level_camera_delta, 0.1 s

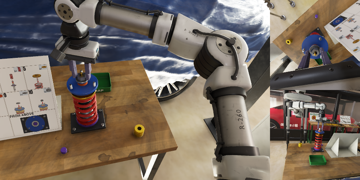R -132 432 460, -1 100 0, -99 -1 14, 34. Camera 1446, 7 73 68, 99 -10 0

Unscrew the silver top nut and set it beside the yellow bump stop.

R501500500500564500500
